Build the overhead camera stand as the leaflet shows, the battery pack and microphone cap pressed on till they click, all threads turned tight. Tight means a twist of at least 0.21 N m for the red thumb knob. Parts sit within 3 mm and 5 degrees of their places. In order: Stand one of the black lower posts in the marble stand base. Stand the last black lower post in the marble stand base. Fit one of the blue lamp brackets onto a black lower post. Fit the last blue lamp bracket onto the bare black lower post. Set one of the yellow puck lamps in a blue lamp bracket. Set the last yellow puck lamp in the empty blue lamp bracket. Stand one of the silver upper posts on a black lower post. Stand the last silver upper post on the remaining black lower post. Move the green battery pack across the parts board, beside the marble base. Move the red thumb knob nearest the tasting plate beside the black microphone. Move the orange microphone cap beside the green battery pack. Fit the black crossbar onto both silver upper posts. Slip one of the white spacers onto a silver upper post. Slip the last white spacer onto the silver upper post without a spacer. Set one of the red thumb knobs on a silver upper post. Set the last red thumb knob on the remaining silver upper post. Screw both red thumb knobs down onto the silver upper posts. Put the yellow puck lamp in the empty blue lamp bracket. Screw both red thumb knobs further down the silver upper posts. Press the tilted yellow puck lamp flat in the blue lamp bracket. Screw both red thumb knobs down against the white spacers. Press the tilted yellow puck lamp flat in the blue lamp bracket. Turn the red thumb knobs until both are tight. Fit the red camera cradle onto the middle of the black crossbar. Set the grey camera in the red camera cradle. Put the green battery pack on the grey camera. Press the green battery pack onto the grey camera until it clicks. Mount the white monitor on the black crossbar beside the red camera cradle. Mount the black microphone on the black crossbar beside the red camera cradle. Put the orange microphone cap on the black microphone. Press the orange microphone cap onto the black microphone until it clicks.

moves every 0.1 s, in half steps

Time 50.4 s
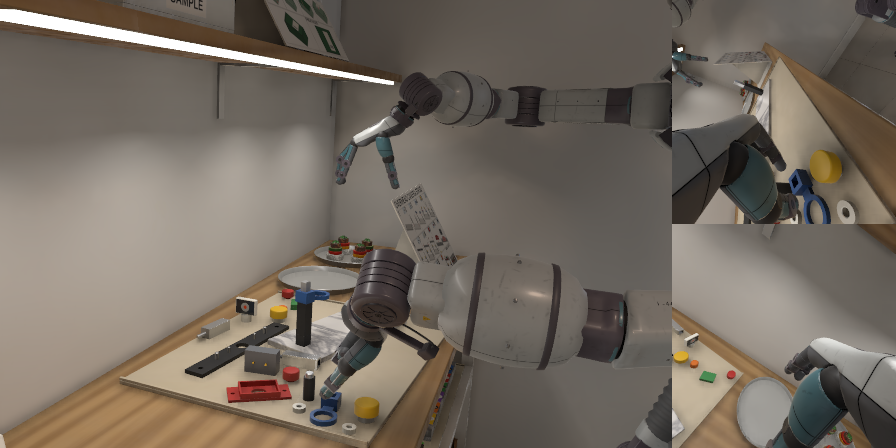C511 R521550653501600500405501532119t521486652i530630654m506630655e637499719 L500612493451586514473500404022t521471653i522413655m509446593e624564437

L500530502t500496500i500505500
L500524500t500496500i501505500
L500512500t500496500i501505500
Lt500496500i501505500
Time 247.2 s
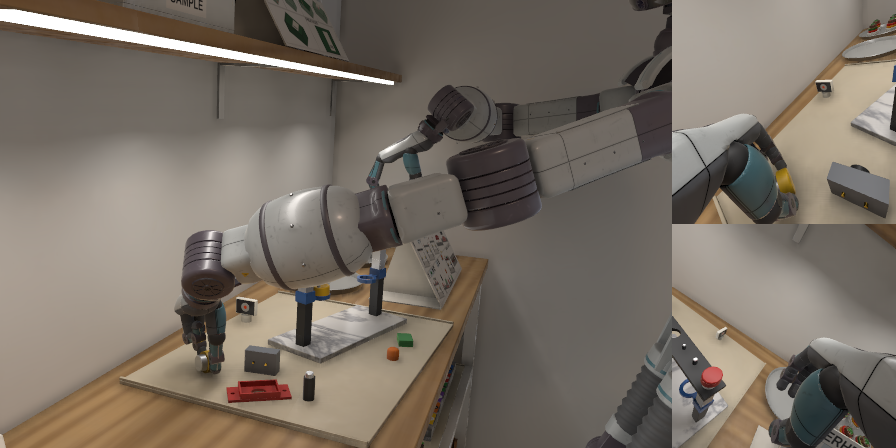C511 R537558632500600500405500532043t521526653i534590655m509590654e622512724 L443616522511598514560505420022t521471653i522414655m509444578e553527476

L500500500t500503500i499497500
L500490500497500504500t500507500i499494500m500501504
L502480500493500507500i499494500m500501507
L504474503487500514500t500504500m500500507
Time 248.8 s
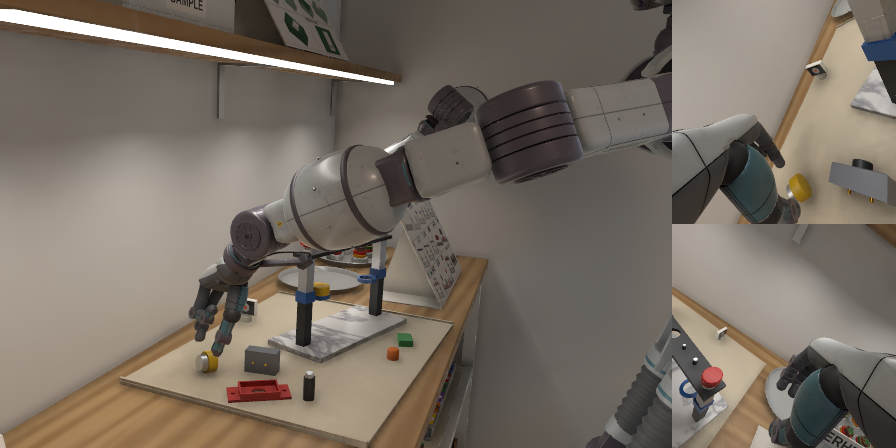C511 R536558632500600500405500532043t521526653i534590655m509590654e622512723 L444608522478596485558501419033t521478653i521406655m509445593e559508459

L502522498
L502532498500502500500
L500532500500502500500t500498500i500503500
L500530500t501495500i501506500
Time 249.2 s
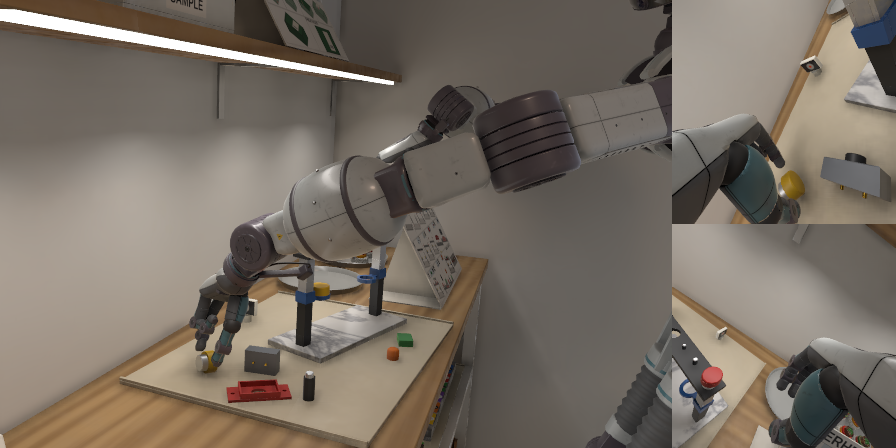C511 R536558632500600500405500532043t521526653i534590655m509590654e622512723 L444614522478596485557501418032t521478653i521406655m509445593e558512461

L500526498e497508508
Lt500495500i501506500
Lt500496500i500505500
L500498502t500496500i501505500
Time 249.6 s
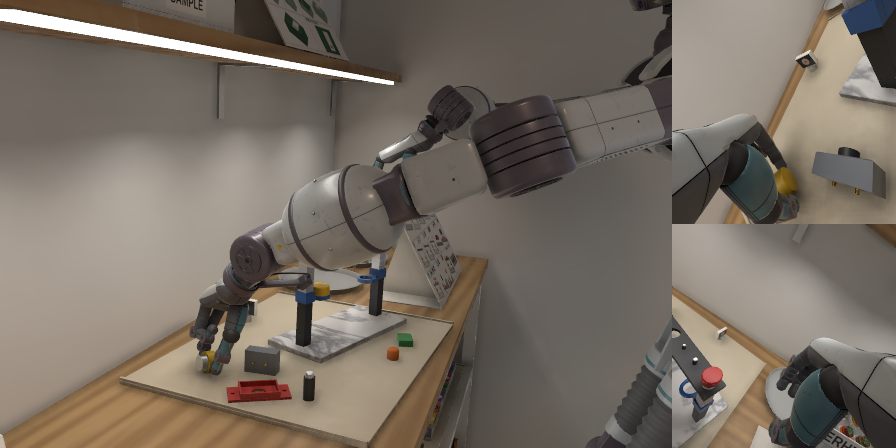C511 R536558632500600500405500532043t521526653i534590655m509590654e622512723 L444617522478596485557500418023t521472653i523414655m509445593e558513462

Lt500496500i501506500
Lt500498499i500503499
L500498500t500494498i500506498m500500498
L500488500t501489497i501510497m500501496
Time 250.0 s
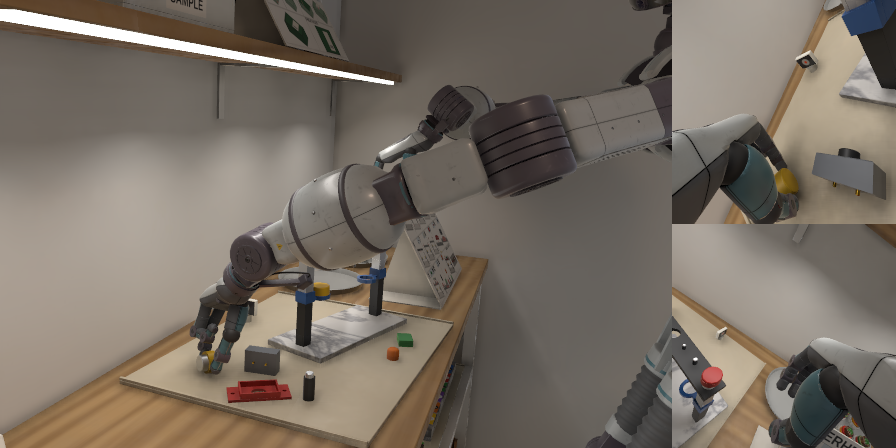C511 R537558632500600500405500532043t521526653i534590655m509590654e622512724 L444617522478596485557500418021t521471653i523416655m509445592e558513462

L498472500t501488498i502511498
L498462500m500500496
L500464498m500500496
L502480498m500500496
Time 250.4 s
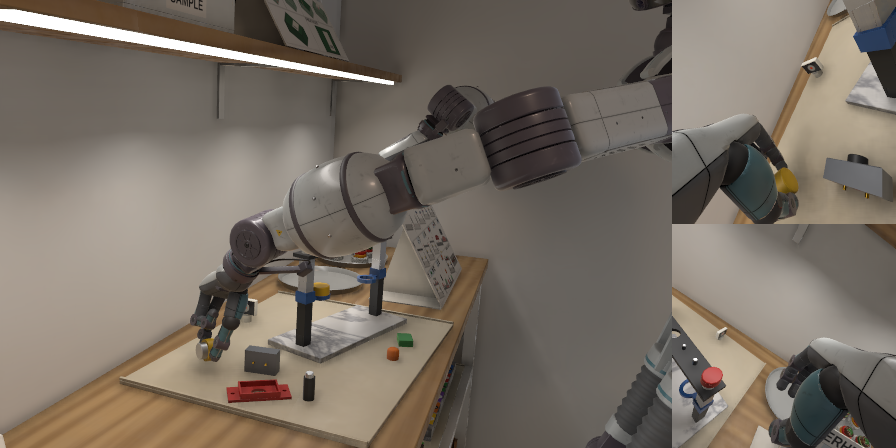C511 R537557632500600500405500532043t521526653i534590655m509590654e622512723 L444610522478596485557501418019t521470653i523416655m509446587e559510460

Lm500500496
hold
L498500502m500500496
hold
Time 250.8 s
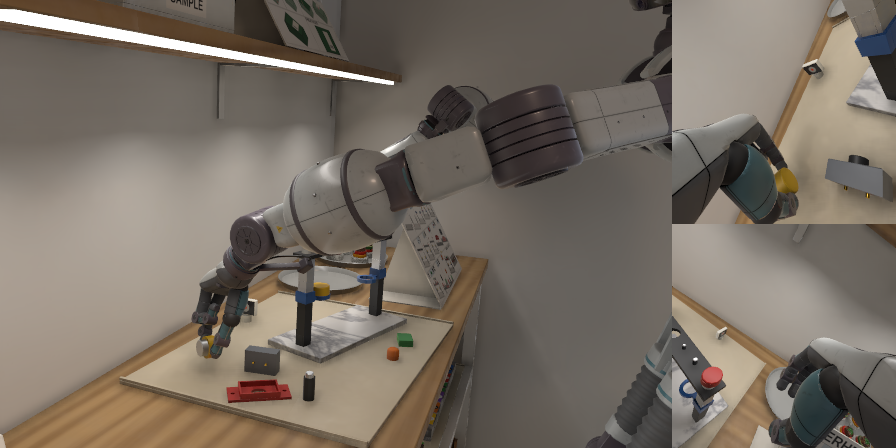C511 R536558632501600500405500532043t521526653i534590655m509590654e622512724 L444610522478596485557500418019t521470653i523416655m509446582e559510459

Lm500499497
L504492501
L508480501502500498500
L522470504507496495500
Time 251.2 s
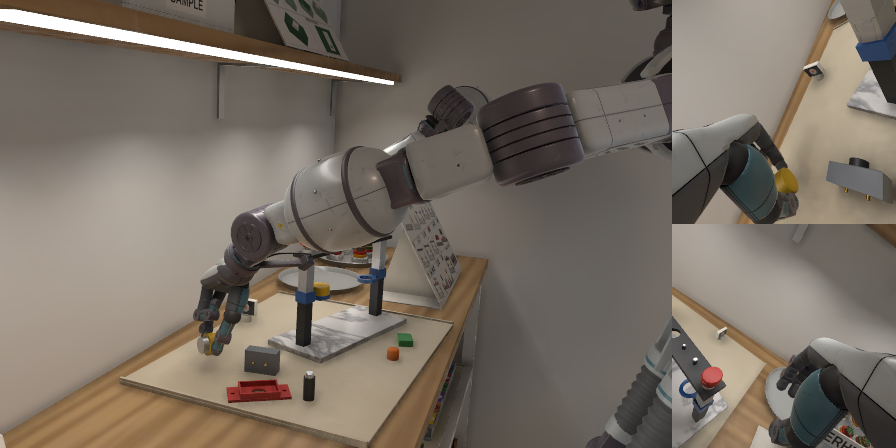C511 R536558632500600500405500532043t521526653i534590655m509590654e622512724 L445608523478597486557501418019t521470653i523416655m509445580e559509459

L545470510514490490500e520474467
L565474514519484485500
L576476516524482482500
L584484517526482480500
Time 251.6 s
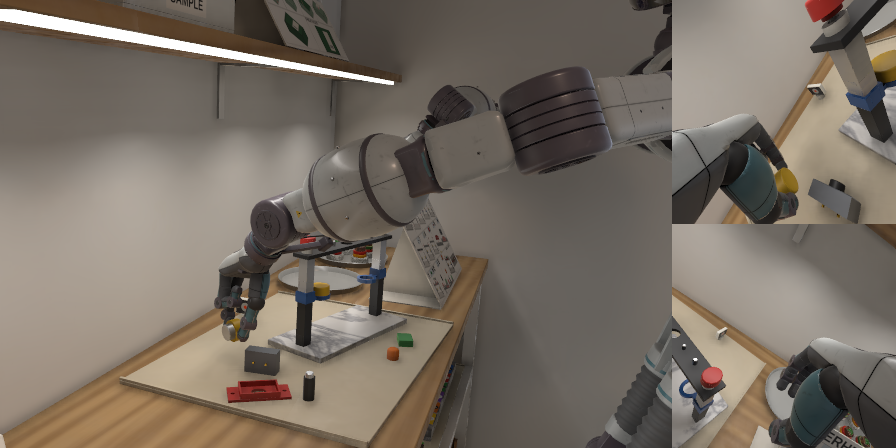C511 R537558632500600500405500532043t521526653i534590655m509590654e622512724 L458602526488599497565505424019t521470653i523416655m509445580e565504450

L586488518526480480500
L586490520526480478500e540488457
L586490520526480478500e540488458
L586490520526482480500e542494459
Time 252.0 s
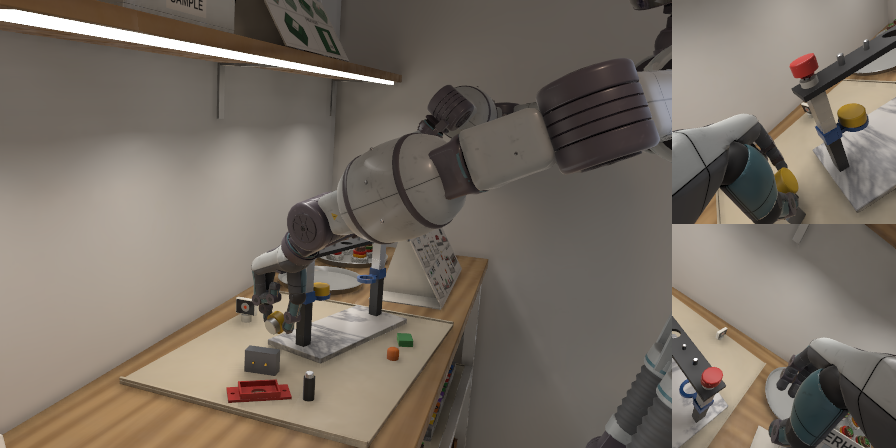C511 R536557632500600500405500532043t521526653i534590655m509590654e622511723 L476599531501599515576509436019t521470653i523416655m509445580e574501440

L588496520526482480500e544500459
L586492520526480480500e546496460
L586492518526480478500e545498463
L586494520526482478500t502490498i501511497m500499499e545500465
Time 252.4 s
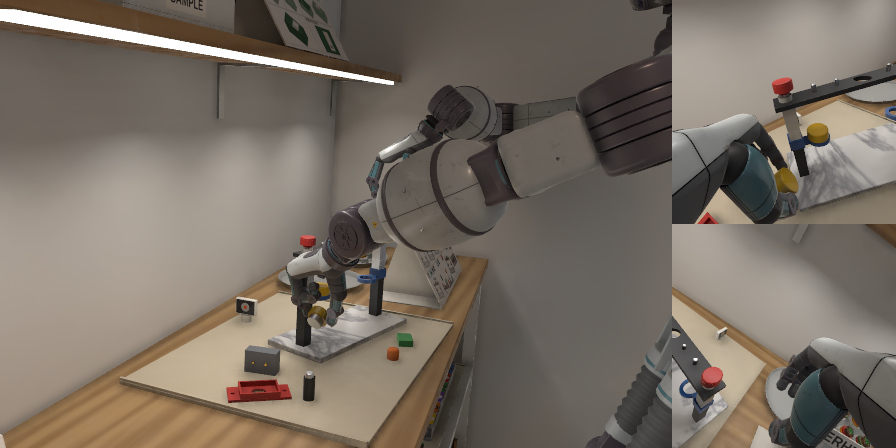C511 R537558632501600500405501532043t521526653i534590655m509590654e622512723 L495598536511593534586508449019t521470653i523416655m509445580e583501432

L586494522528482481500e542500469
L581494527528480481500
L571492533528480483500
L554492536525482486500
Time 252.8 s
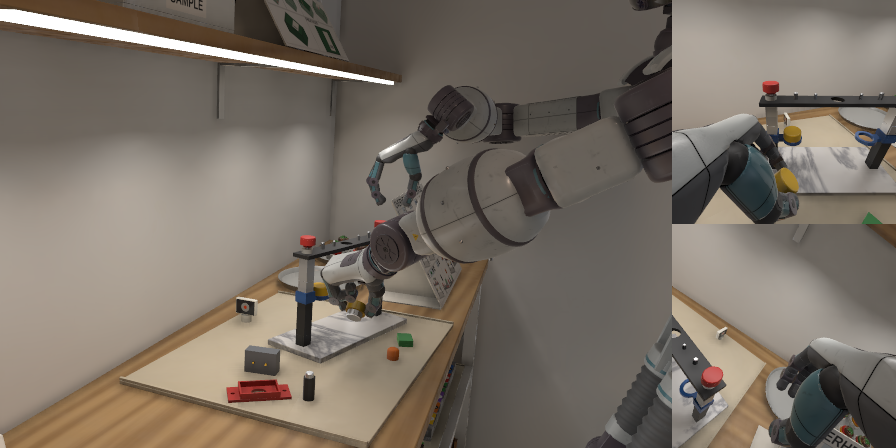C511 R537557632500600500405500532043t521526653i534590655m509590654e622512724 L512596542517583554593505463020t522471653i523417654m509444579e591501426

L539496533522486490500
L526496533518488491500
L523496533516490493500
L519498530515492495500
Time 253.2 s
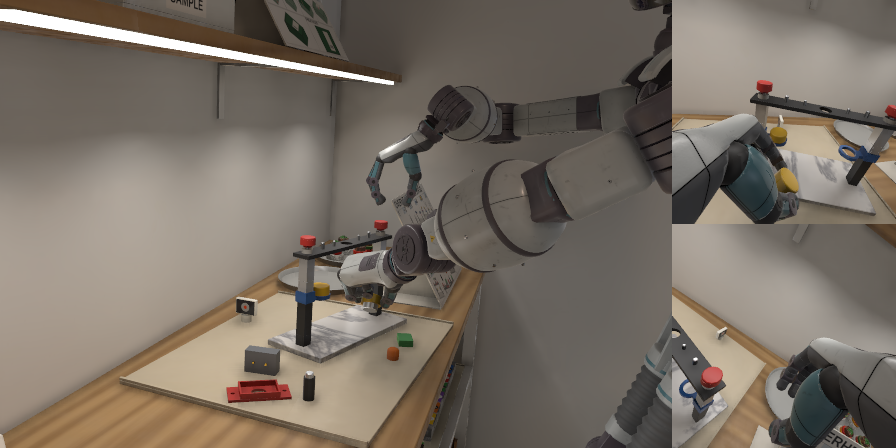C511 R536558632500600500405500532043t521526653i534590655m509590654e622512724 L519594550516574566596503473020t522471653i523417654m509444579e594504425

L512498524515492497500
L508496524513492496500
L508496524511492498500
L508496524511492498500e513536498
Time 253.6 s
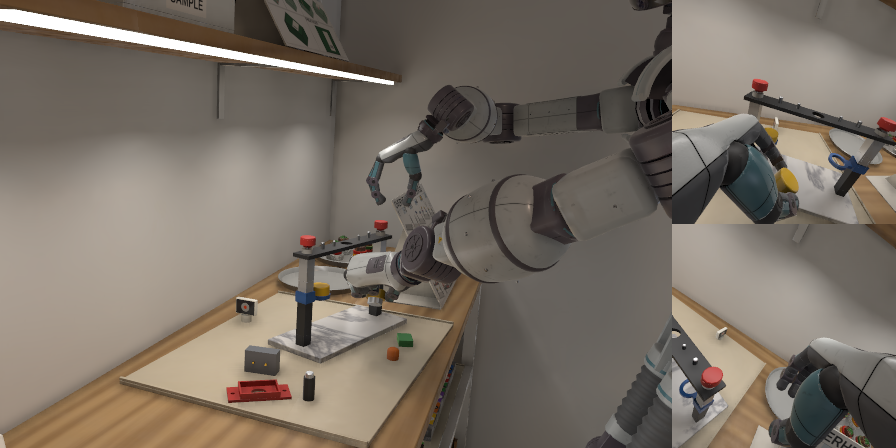C511 R537558632500600500405500532043t521526653i534590655m509590654e622512724 L521593555515567573597503478020t522471653i523417654m509444579e596512425

L506498523513490498500e512538500
L503496527514490499500e514544502
L503494531515490497500e515552505
L502496533515490497500e513556508
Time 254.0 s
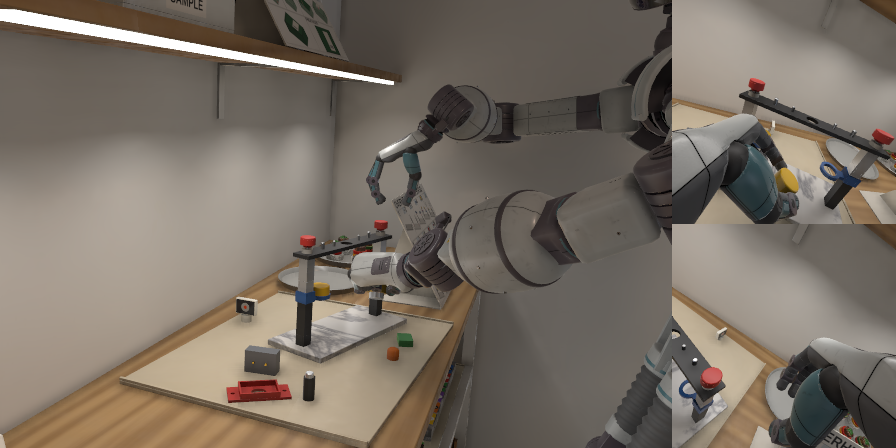C511 R536557632500600500405500532043t521526653i534590655m509590654e622511723 L522592561511560579599503484020t522471653i523417654m509444579e599520425

L502498535514490499500
L499492549518488499500e515576517
L496492566525482496500e521606532
L496494558523484498500
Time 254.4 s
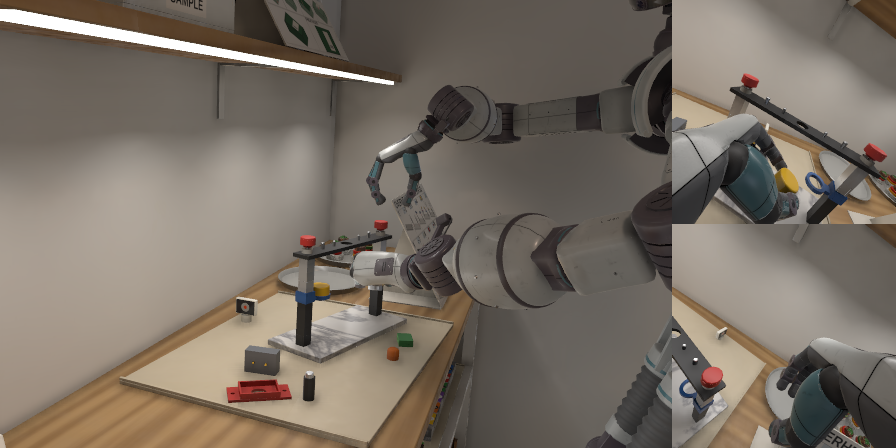C511 R537558632501600500405500532043t521526653i534590655m509590654e622512724 L522590572505548587600502493020t522471653i523417654m509444579e602536429

L497496530
hold
hold
hold
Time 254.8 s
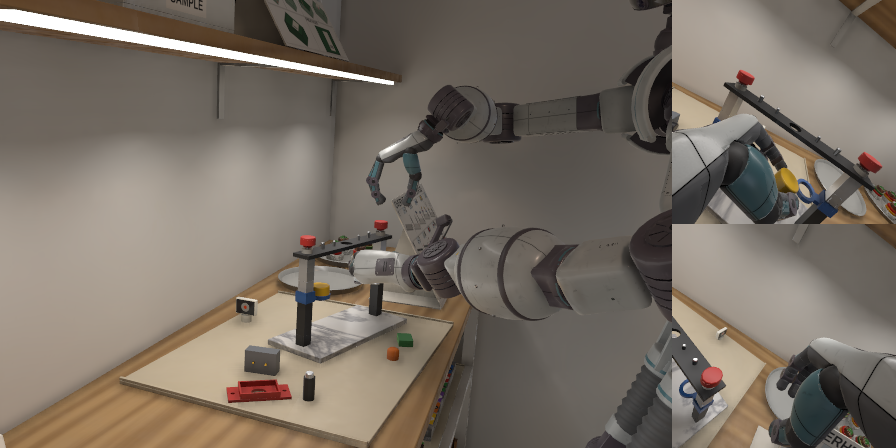C511 R537557632500600500405500532043t521526653i534590655m509590654e622512723 L521590576502544590600503497020t522471653i523417654m509444579e603543431

hold
hold
L500500502
hold
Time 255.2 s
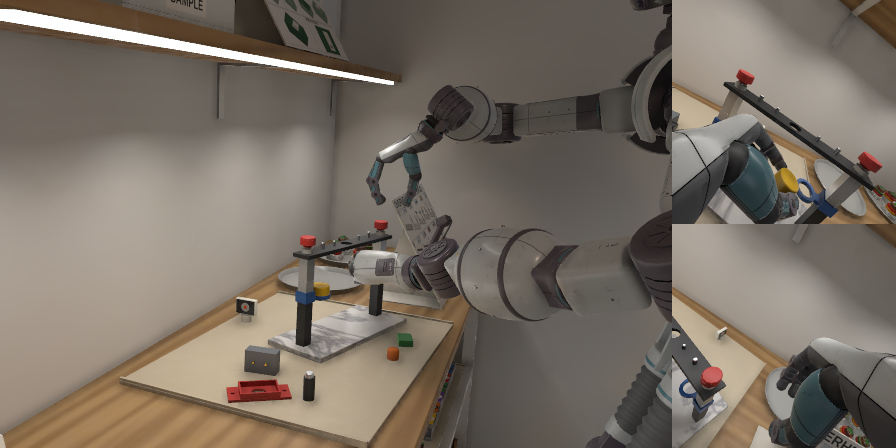C511 R537558632500600500405500532043t521526653i534590655m509590654e622512723 L521590576502544590600503497020t522471653i523417654m509444579e603543431

hold
L500500502
L500500510504498499500
L500498522510494500500
L499498538516490499500
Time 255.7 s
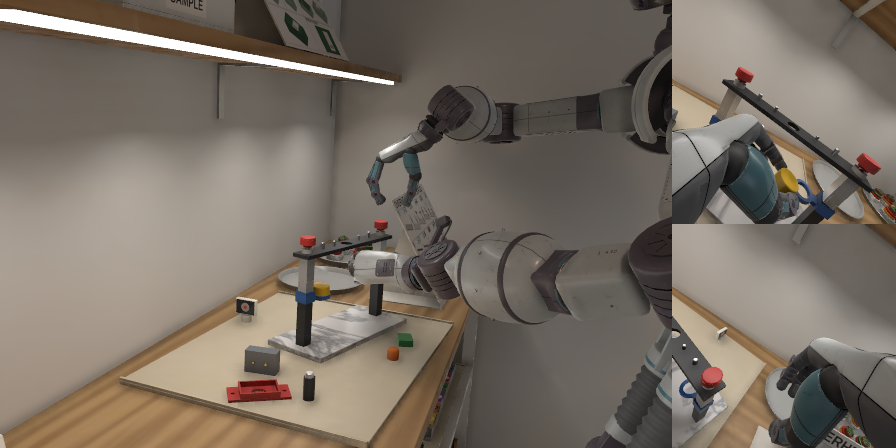C511 R536558632500600500405500532043t521526653i534590655m509590654e622512723 L521589579500541591600502499020t522471653i523417654m509444579e605548433

L497496550520488500500
L496498556522486500500
L496502554520484500500
L498508542516488499500e538586558
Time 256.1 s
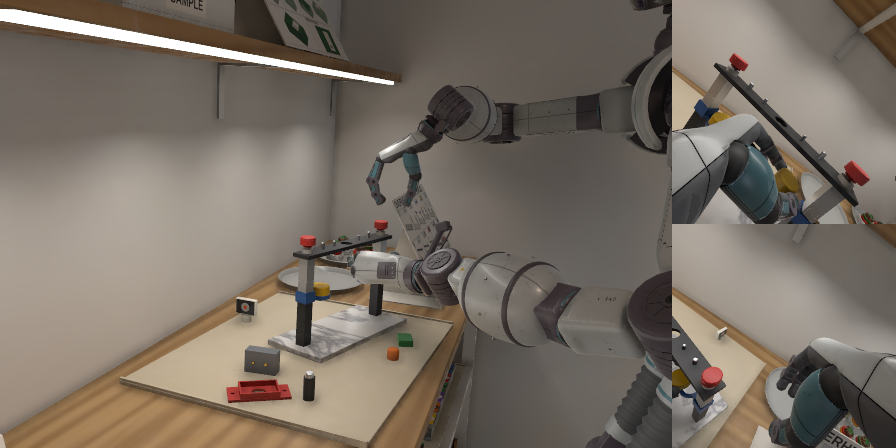C511 R536558632501600500405500532043t521526653i534590655m509590654e622512724 L520588590492527596600501508020t522471653i523417654m509444579e613569445

L499512528512492500500e529558542
L499510514e518532524
Le510514510
hold
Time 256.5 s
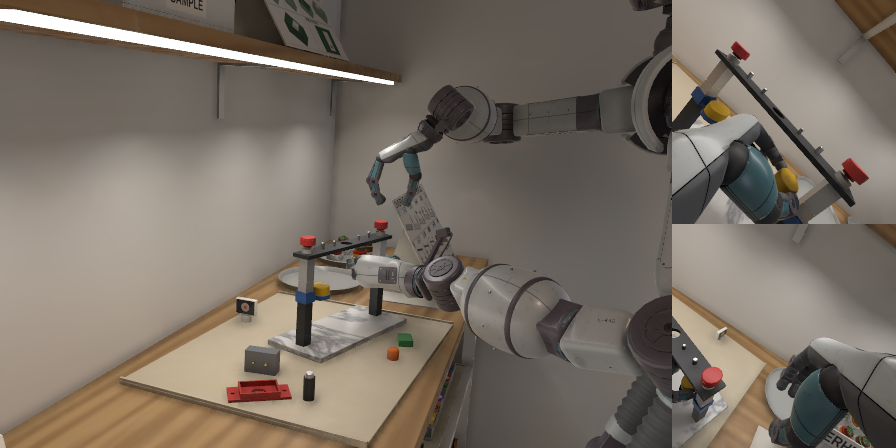C511 R536557632500600500405500532043t521526653i534590655m509590654e622512724 L519590594489522597599501511020t522471653i523417654m509444579e616577451

hold
L500502500
L500506498
L500508498
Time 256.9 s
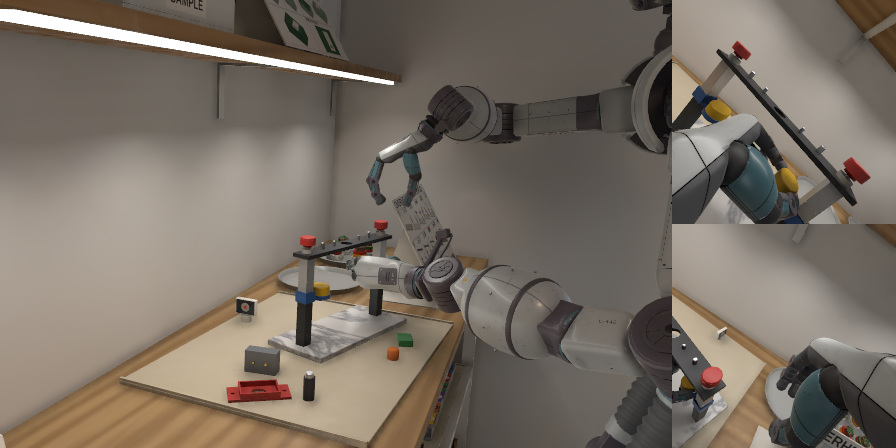C511 R536558632500600500405500532043t521526653i534590655m509590654e622512723 L520591593489522597599501511020t522471653i523417654m509444579e617577451

L500510500
L500510500t500489498
L502510500
L500508500
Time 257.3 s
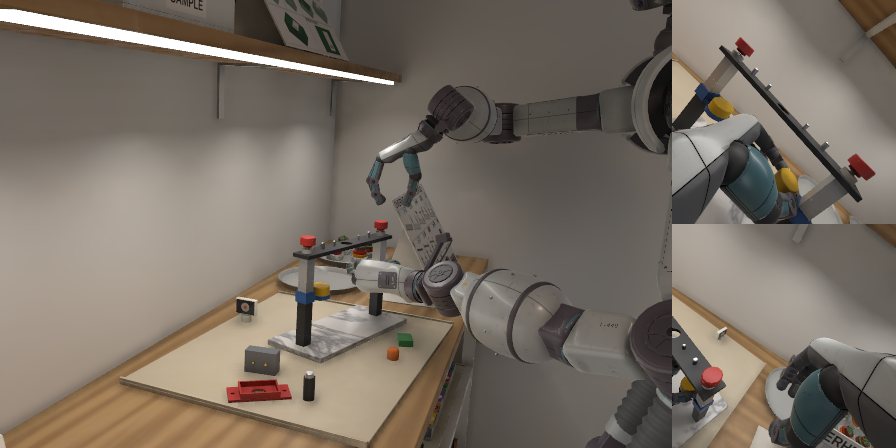C511 R536558632500600500405500532043t521526653i534590655m509590654e622512723 L520593594489522597599501511020t521470653i523417654m509444579e618578451

L500504500
hold
hold
L500502500
L500504500
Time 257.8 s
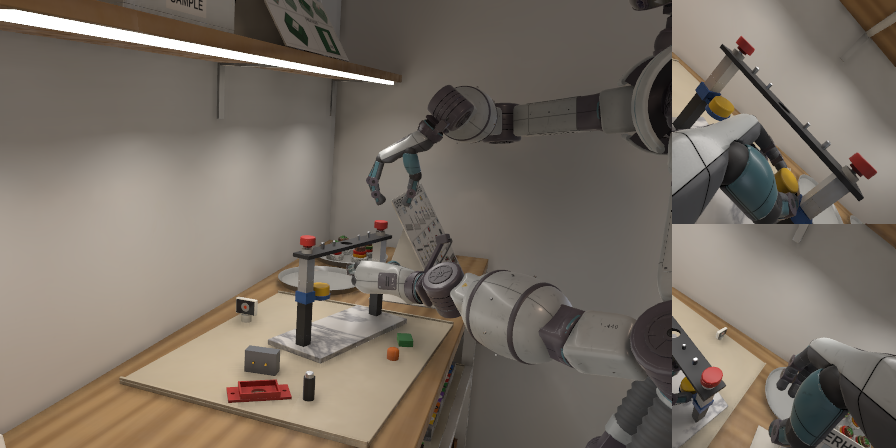C511 R537558632500600500405500532043t521526653i534590655m509590654e622512723 L520593594489522597599501511020t521470653i523417654m509444579e618579452

L500506500
L500506500t501492499i501508499
L500506500t500497500i500503500
L500504500t500501500i500499500
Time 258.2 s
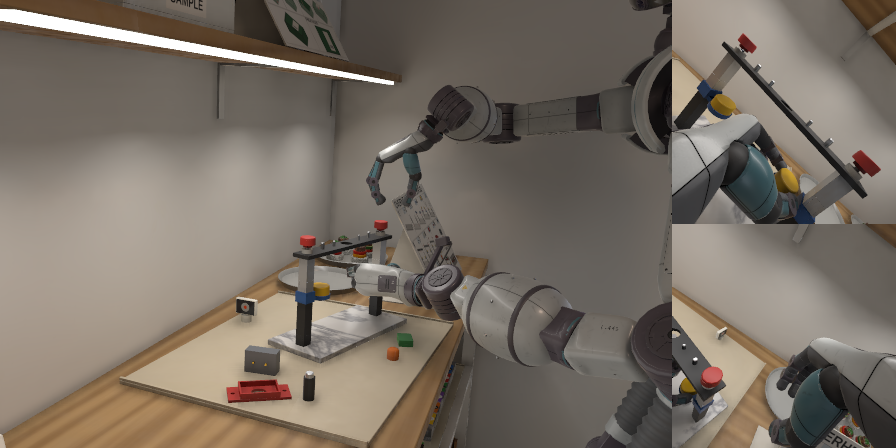C511 R537558632500600500405500532043t521526653i534590655m509590654e622512723 L520594593489522597599501511021t521471653i523416655m509444579e619579452

hold
Lt500501500
Lt500501500i500499500
L500500498t500503500i500497500
L502496486t500506500i499492500m500501504
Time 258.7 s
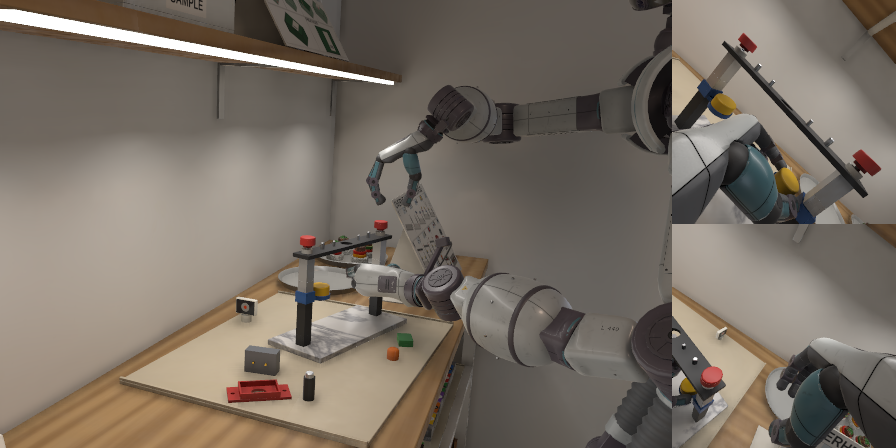C511 R536558632500600500405500532043t521526653i534590655m509590654e622512723 L520595593489522597599501511024t521473653i523414655m509444579e619579452

L505490472t500505500m500502509
L510484455502500500500t500502500m500502509
L519482449m500500508
L547480464m499500505
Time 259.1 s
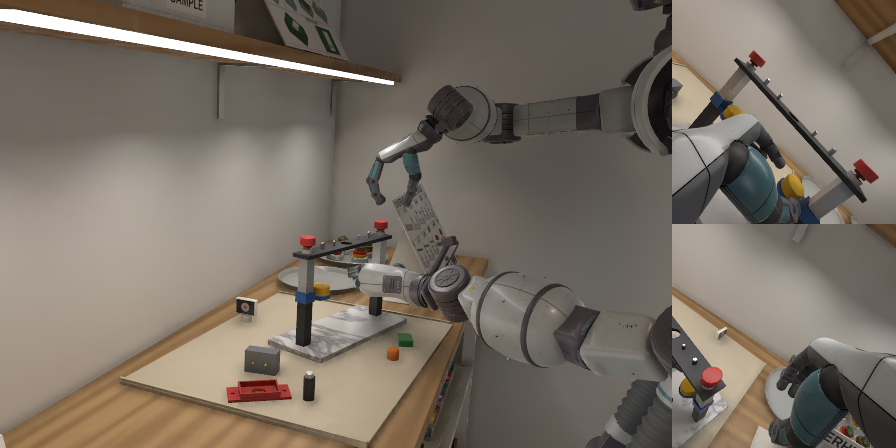C511 R536558632500600500405500532043t521526653i534590655m509590654e622512724 L522592585489522597599501511031t521477653i522407655m509446589e624575446

L572480485m499500504
L584482505m500500502e554500481
L579484514e547504490
L559490513e537506497
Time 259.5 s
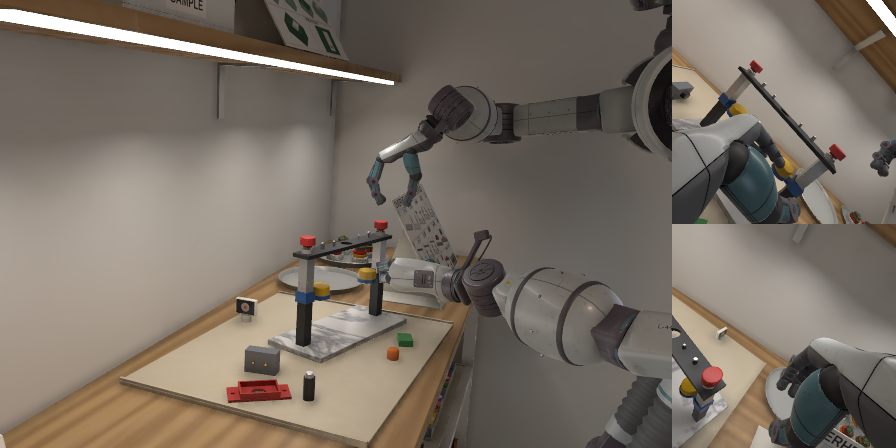C511 R537558632500600500405500532043t521526653i534590655m509590654e622512724 L538588585489522597599501511031t521477653i522407655m509446592e634575441

L539494509m500500501e527506499
L521496506e514502501
Le504500499
L500500500
